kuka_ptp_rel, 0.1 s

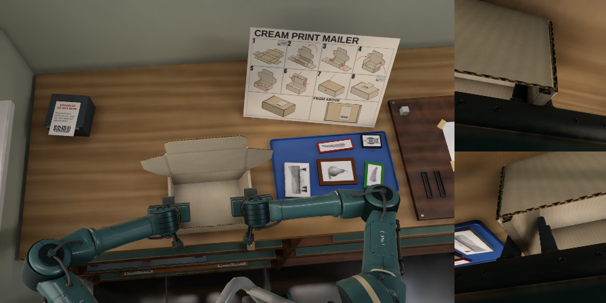R joints 60 33 -84 115 -142 90 -89, 439 -102 42, 42 -7 -91, 18 98 1, 24. L joints 95 30 -127 107 -126 50 -95, 482 116 22, 40 -7 -91, 19 98 1, 9. Torso joints 395. Base. Camera 94 60 1298, 37 -11 -92, -27 -96 0

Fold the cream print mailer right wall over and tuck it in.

R: PTP_REL {A1 0.11, A2 0.58, A3 0.11, A4 0.54, A5 0.20, A6 0.04, A7 -0.09}
R: GRIP(0.0)
L: GRIP(0.0)
